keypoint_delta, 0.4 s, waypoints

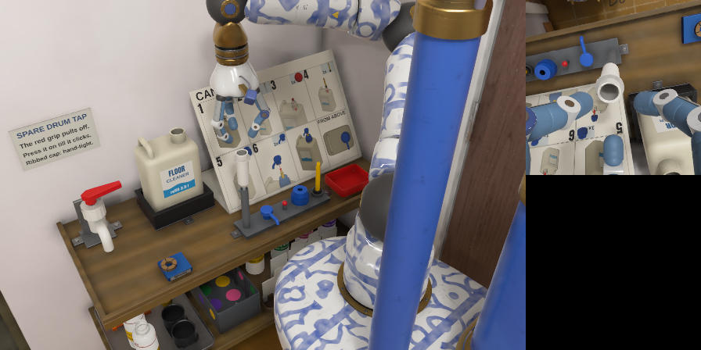R -66 512 850, 0 100 0, -99 0 15, 39, tips 0 -27 147, 24 14 146, -24 14 146. Base. Camera 781, -2 59 81, 100 3 0

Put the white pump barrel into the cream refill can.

R505552503503499499495499500t500500501i500500500m500500500
